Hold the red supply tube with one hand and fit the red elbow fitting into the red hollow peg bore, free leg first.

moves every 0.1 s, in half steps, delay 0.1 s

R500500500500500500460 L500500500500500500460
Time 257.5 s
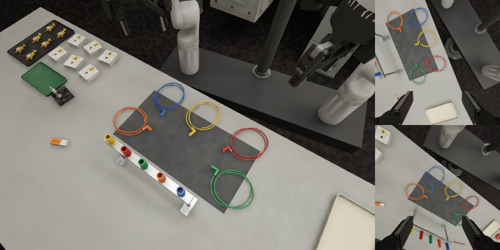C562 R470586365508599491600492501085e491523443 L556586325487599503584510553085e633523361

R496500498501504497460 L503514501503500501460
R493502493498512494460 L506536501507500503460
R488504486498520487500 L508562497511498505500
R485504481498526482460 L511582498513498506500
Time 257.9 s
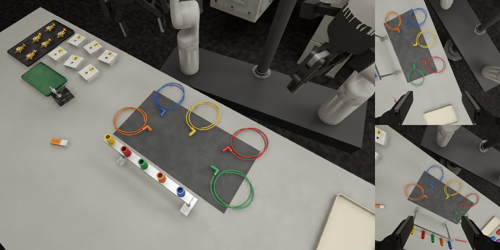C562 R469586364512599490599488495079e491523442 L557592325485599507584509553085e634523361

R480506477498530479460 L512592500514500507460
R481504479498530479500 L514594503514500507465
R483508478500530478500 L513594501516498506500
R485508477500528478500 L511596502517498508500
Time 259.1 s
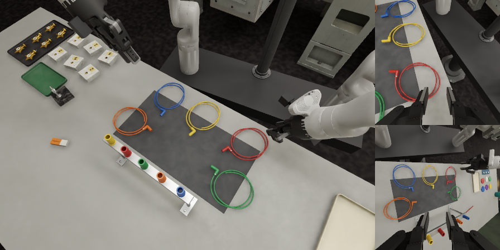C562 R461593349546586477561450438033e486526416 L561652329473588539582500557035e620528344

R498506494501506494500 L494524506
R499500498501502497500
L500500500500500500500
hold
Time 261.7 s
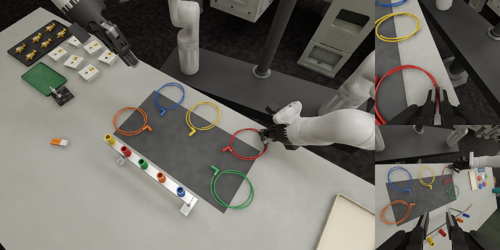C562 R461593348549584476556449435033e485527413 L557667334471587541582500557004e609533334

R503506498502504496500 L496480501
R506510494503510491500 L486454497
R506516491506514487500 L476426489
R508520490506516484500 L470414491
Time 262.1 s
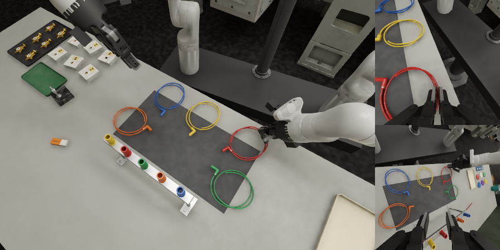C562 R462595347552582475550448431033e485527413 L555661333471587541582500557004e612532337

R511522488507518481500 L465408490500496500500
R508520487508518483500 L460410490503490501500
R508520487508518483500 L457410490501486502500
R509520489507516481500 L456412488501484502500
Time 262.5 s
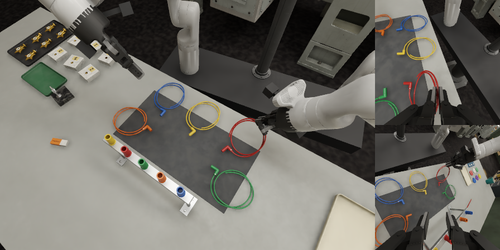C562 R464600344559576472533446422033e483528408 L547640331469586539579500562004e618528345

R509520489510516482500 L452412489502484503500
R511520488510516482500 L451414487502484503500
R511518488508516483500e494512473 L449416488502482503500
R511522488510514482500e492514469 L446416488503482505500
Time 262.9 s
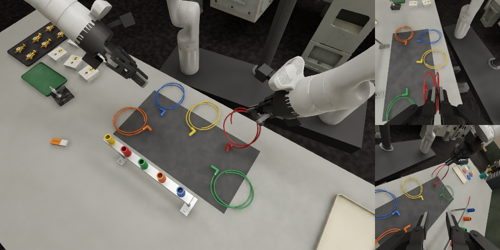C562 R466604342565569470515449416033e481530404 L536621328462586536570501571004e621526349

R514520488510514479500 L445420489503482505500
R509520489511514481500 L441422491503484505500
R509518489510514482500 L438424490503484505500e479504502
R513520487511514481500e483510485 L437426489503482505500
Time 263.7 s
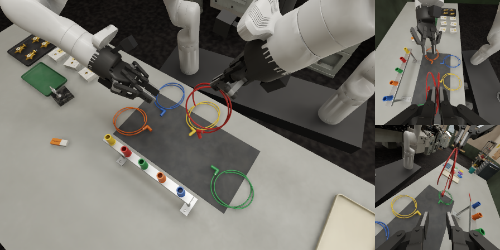C562 R471613336577554465483464408033e474536395 L509586324449581528549501587004e614528349

R514518488513510480500e478512485 L449464495503488505500
R514516488513510480500e482514480 L457474497502492503500
R514516488514510481500e481514486 L467482498502494503500
R517514489513510480500e477510494 L477488501
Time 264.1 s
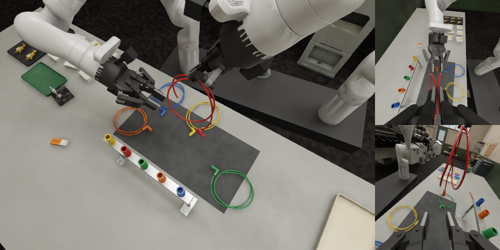C562 R475617334582545464471478407033e469538391 L499579323445579525542500591004e607531347

R518516488513510480500e478512488 L490494499501498502500
R517516489514508481500e477512491
R515510490511506483500e477508498 L500500500
R512508492510506486500
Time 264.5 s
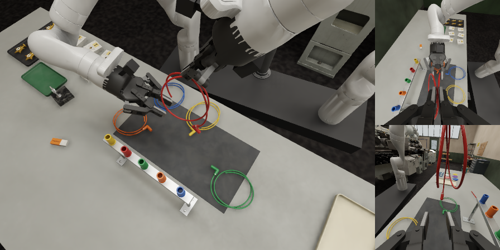C562 R479620331586536463463492407033e464541389 L497578323444579525540499591004e605531346

R511504495508504490500
R509502496504502492500
hold
hold
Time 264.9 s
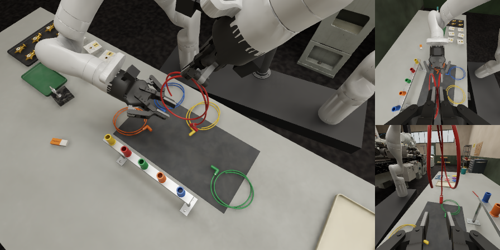C562 R481621330587531462460500408033e462543388 L496577323444579525540500591004e605531346

hold
hold
hold
hold
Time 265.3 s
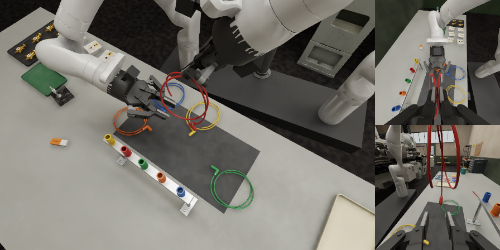C562 R481621330587531462460500408033e462543388 L496578323444579525540500591004e605531346

hold
hold
R513500491502506499500
R527500482501510497500
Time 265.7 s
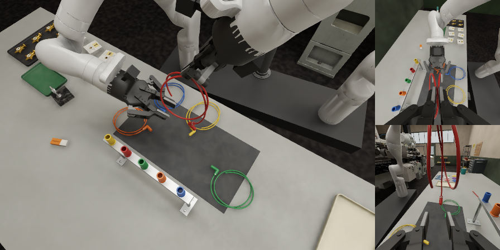C562 R481621330587531462459500409033e462543388 L496578323444579525540500591004e605531346

R536502479499512496500
R538506477499514496500
R538506477499510498500
R529506483500508500500
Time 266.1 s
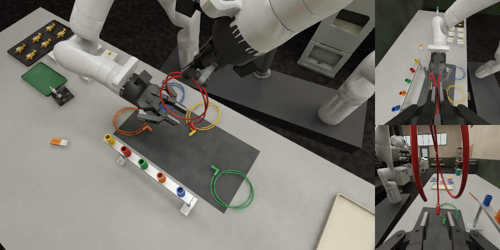C562 R489622325584529454452501412033e466541389 L496577323444579525540500591004e605531346

R520506487
R513504491
R507504496
hold
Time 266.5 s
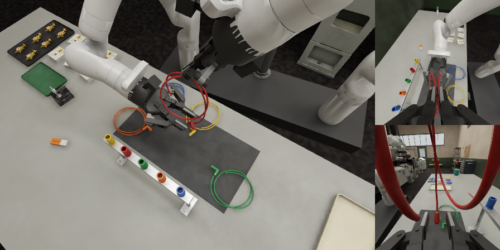C562 R493623322583529452449501414033e469540389 L496578323444579525540500591004e605531346

R500500500
R500500500500500500467
hold
hold
hold
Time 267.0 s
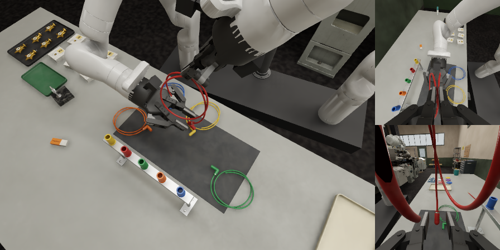C562 R493623322583529452449501414028e469540389 L496578323444579525540500591004e605531346

hold
hold
R498498501 L499500498500498500500
R491488497503500505500 L495500489
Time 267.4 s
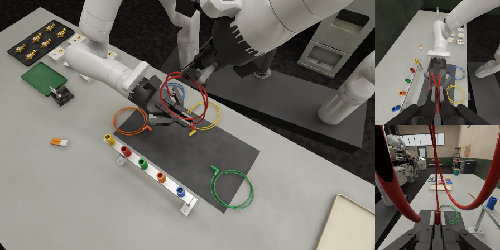C562 R493623322583529452449502414009e469540389 L496578323444579525540500592004e605531346

R479476490508500512500 L491502479500496500500
R467468483512500521500 L488510467499492498500
R458466480515500526500 L484516461499492498500
R451466477516500528500 L482522459500492500500
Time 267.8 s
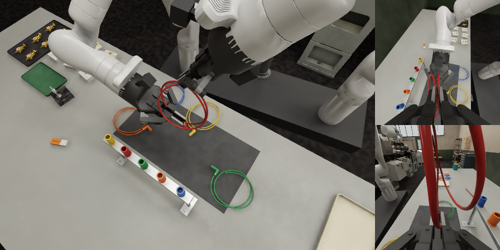C562 R488618319579541454449502414009e472537393 L494579318443579522537500593004e603533345

R445472474516500528500 L484526461500490500500
R445478474516500528500 L486528464500490500500
R444484473516502528500 L487532466499492498500
R442488471515500526500 L488536467500492500500
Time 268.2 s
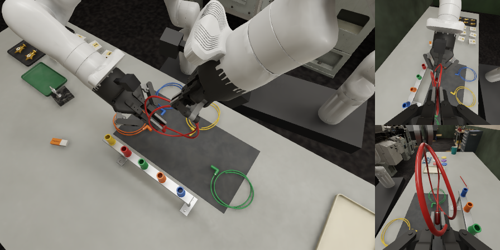C562 R475612314567562460448501414009e476535395 L491585309442580519530499595004e599535341

R441492472515500526500 L486536471500490500500
R441498472515500526500 L487536473498490501500
R442500471513500527500 L489538476498492501500
R449506474514500524500 L492536477500492500500
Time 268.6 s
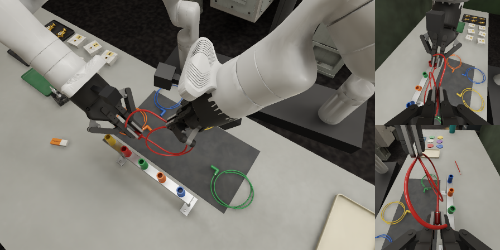C562 R462610308553579468448501415009e476538389 L488593303441580515524500597004e596537339

R457510478510500519500e498526461 L494530480500492500500
R466516484505500511500 L495524484499494498500
R475518488 L493520490499496498500
R486512493 L497512495500498500500
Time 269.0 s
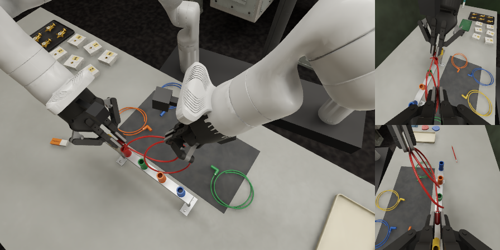C562 R453612303542587474448500415009e474544381 L486599298441580512519500598004e595538338

hold
hold
hold
hold
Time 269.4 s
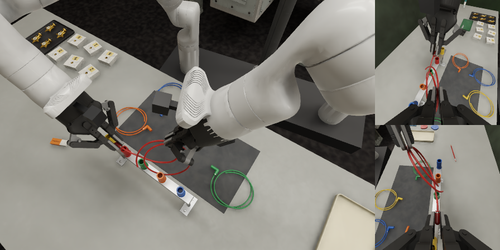C562 R452613303542587473448499415009e473545380 L486600298441580512519500598004e595538338

hold
R501502502
R505504504501500497500
R509504503
R508506504501500497500
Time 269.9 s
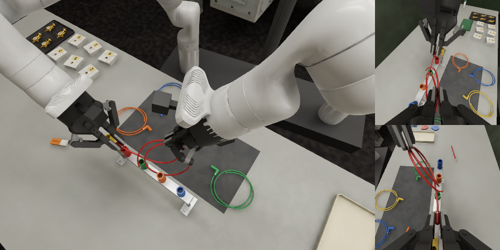C562 R453614303544586474448500415009e473545380 L486600298441580512519500598004e595538338

R504508502
R500510500
R500512500
R500512500
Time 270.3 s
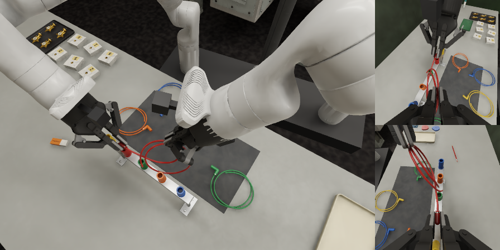C562 R453616303544586474448501415009e473545380 L486600298441580512519500598004e595538338

R500512500
R500510500
R500510500
R500512500
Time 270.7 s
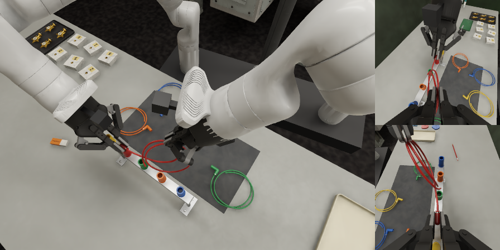C562 R453618303544586474448501415009e473545380 L486600298441580512519500598004e595538338

R500512500
R500510500
R500510500
R500510500
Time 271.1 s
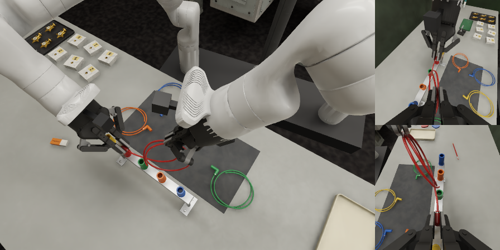C562 R453621303544586474448501415009e474545379 L486600298441580512519500598004e595538338

R500510500
R500514500
hold
R500500500500500500500
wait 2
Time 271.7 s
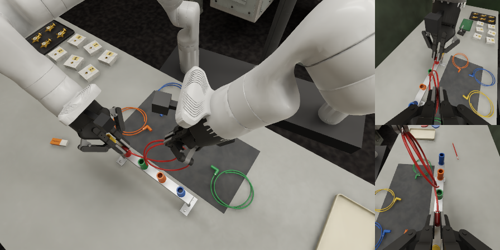C562 R453621303544586473448500415009e474545380 L486600298441580512519500598004e595538338

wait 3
L499510513501492497500
L499522527501484497500
L499536542499478496500
L500544543498472494500
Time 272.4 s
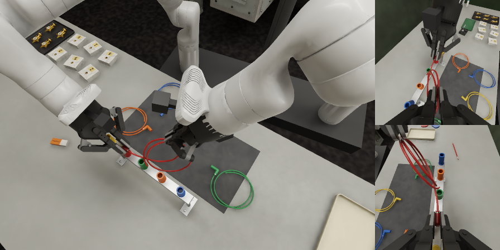C562 R453621303544586473448500415009e474545380 L486603301441580509513499599004e595537341

L498552547498470494500
L498554544498470494500
L499558539498470497500
R500500500502500499523 L500560533499470498500
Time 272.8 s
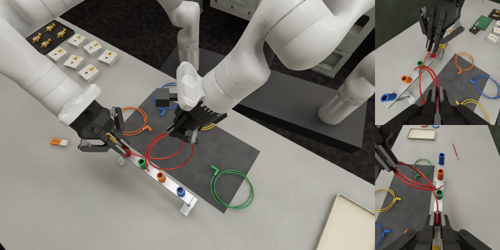C562 R453621303544586473448500415009e474545380 L485614311444583497492499600004e597534353

L500548526499474498500
L501534516497482499528
L500518507
L501508502
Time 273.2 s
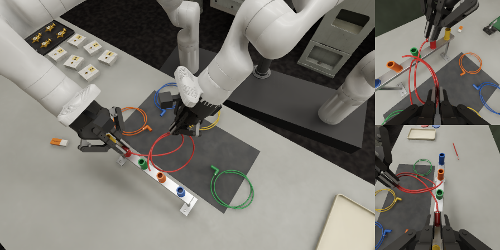C562 R453621303545586474448501415009e473545379 L485624316446583486474499596004e595533362

L500500500500498500500
hold
hold
R500498500 L502498499
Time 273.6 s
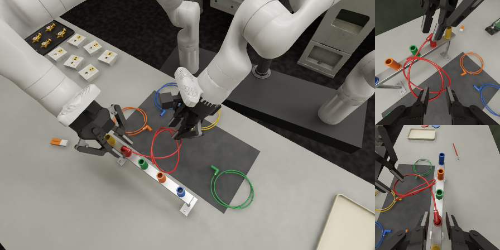C562 R453621303545586474448501415032e473545379 L485625317446583485472500596032e595533362

R493488504 L511484502
R488474510 L523466506
R482458519 L535448510
R480452525 L546444515
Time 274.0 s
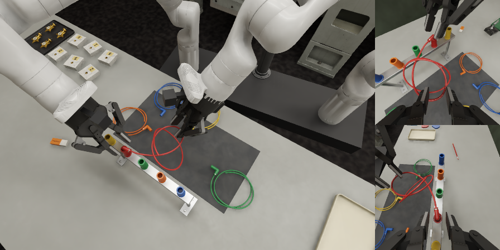C562 R452618304545586474448501415032e473545380 L488621317446583485472500596032e598532363

R478452531 L550438515
R484452534500500500500 L554440517501500497500
R486454538 L556444516
R489460541 L554448520
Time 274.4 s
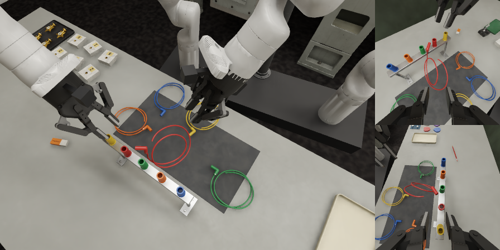C562 R448607311544586473448501415032e471542385 L499608321446583485472500596032e612527365

R491468537 L546460515
R496478527 L533472510
R502492513 L515486505
R501498504
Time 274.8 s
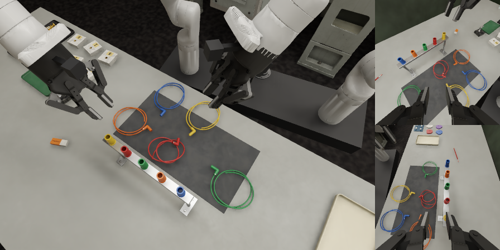C562 R446600319544586473448500415032e471539390 L509599324447583485472500596032e624524366

hold
hold
hold
hold
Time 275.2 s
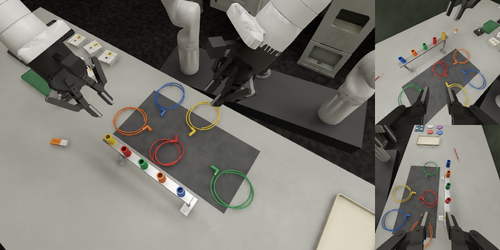C562 R446600320544586473448501415032e471538391 L510598324447583485472500596032e624524366

hold
hold
hold
hold
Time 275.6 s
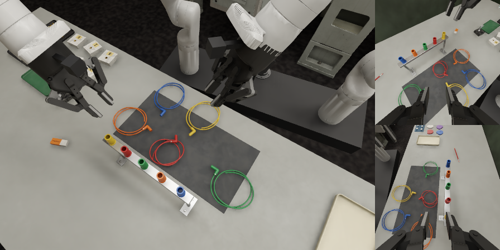C562 R446600320544586474448501415032e471538391 L510598324447583485472500596032e624524366

R501500504499500498500 L495510496499508498511
R504500509497500495500 L490524492498516494500
R505498516496498493500 L485536488499522491500
R509496521496498491500 L481540489499528491500
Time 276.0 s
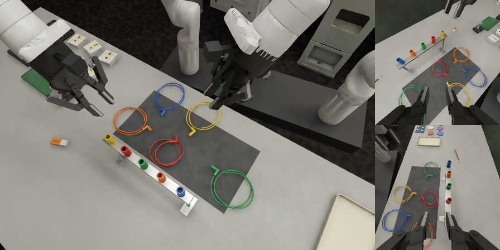C562 R446600321546585473448501415032e471538392 L508601323448585487478501598032e621525365

R507498522496498491500 L478546485499530491500
R509500521496498491500 L480546487499532491500
R512500521496496491500 L480546487500532493500
R512500521495496489500 L480546487501532494500
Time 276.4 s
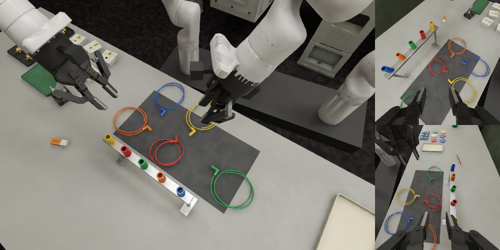C562 R448600325552580471449502414032e470536395 L504611320453588498501503600043e609528360

R512502518495498489500 L479550490501534494500
R512504518496498491500 L481548489501534494500
R513502520496498491500 L481548489502532496500
R514504517496498491500 L479548490503532498500
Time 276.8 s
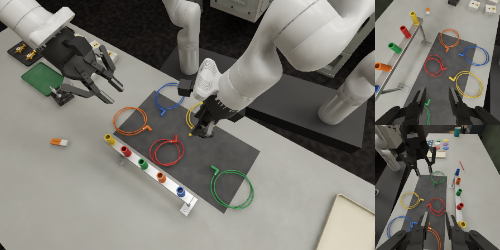C562 R451600330559575469451502413032e469535398 L499621318458590509527502596043e598533352

R517504515494498492500 L481550493503532498500
R517508515495498489500 L481548493502532499500
R516508513495496489500 L482550495503534501500
R517510511496498491500 L482552495504534502500
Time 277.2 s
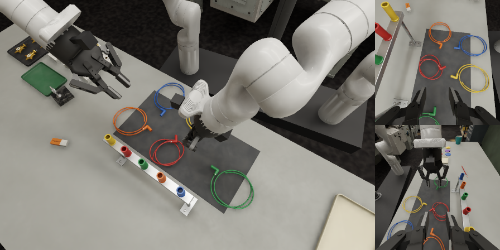C562 R455601333565569467453502412032e469534400 L495632316464591521550500587043e588541341

R520508508496498491500 L482550495504532502500
R518510510494498492500 L483550499504532502500
R519512507496498491500 L485552503507532503500
R520510506495498489500 L487552502507532503500
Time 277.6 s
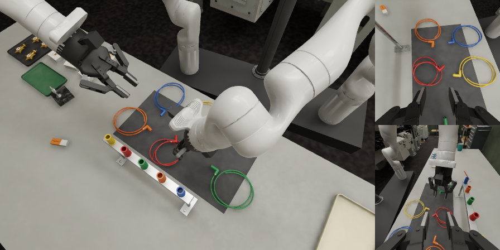C562 R459603335570563466455502411032e468534401 L491643316469590532571499570043e579551331

R517510503496498491500 L488544503506528506500
R513510501496498493500e499504491 L491538508504524507500
R513506501497498495500 L494528506503518505500
R508506502499498496500 L496520505504512502500
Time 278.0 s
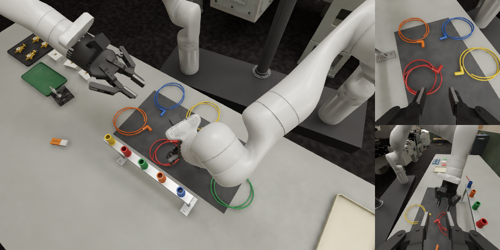C562 R463605336575557465456502410032e468534400 L488654316475587542585499553043e573561322

L499510503501506502500
hold
hold
hold
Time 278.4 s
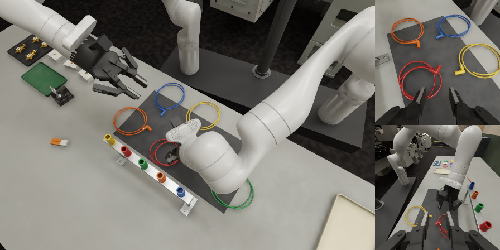C562 R464606336576555465457503410032e467535400 L488657317476586544588500548043e572564320

L496518508
L493536514
L492546520
L493538514e484512508
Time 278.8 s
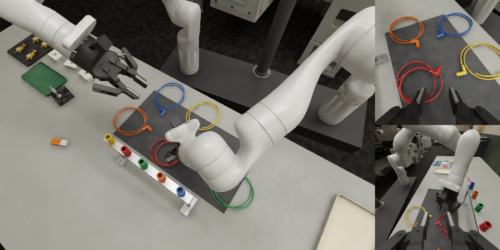C562 R464606336576555465457503410032e467535400 L487660319476586544588500548043e570565321

L495530511
L496520508
R502500499 L498510504500500500500
hold
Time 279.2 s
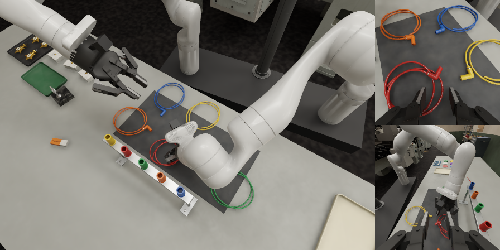C562 R464606336576555465457503410032e467535400 L486667321476586544588500548043e568567322

hold
L498502501500500500460
L498502501500500500460
L500502500500500500460
hold
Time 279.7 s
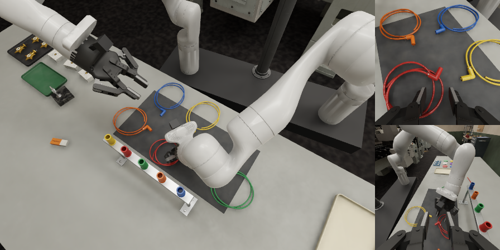C562 R464606336576555465457503410032e467535400 L486667321476586544588500548043e568567322

L501504502500500500467
hold
hold
hold
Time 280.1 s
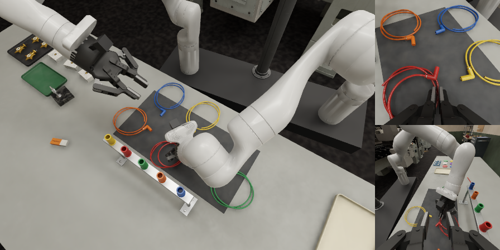C562 R464606336576555465457503410032e467535400 L486667321476587544588500548003e568567322

L498502501
R502504499499500498500 L498482501
R504506499 L498456504
R509510499498500497500 L498424504500500500500
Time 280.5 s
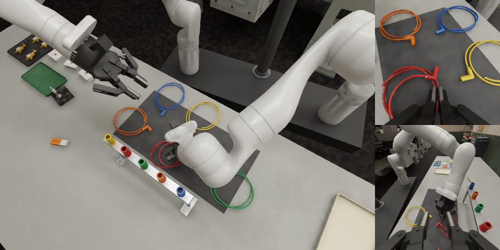C562 R464606336576555465457503410032e467535400 L486666322476586544588500548003e568567322

R511510498497500495500 L498408504
R511512498498500497500 L497406507500494500500
R511510498498500497500 L499404506500486500500
R513510498497498495500 L501404504501480502500
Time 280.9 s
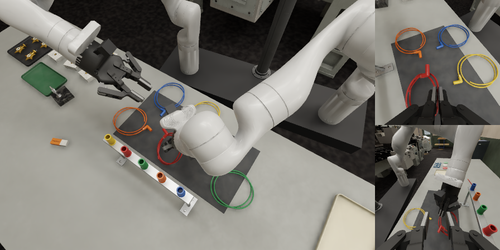C562 R466609336578552464457502410032e467535399 L485647323475587543587500550003e572560325

R512514497 L501404504501476502500
R512512497498500497500 L503404505502476503500e536454536
R512510497498500494500 L503402505501478504500e536458536
R512510497498500494500 L505404504502478503500
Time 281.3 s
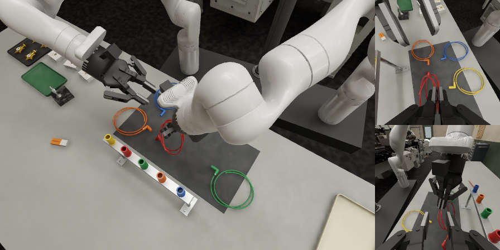C562 R469611335580549464458502409032e466536398 L486625324466586539577501564003e580549332

R512510497498500497500 L506406506502478503500
R512510497498500497500 L509404503502476503500
R512510497497498495500 L511404502503476505500
R512510497497498495500 L516408502505478504500
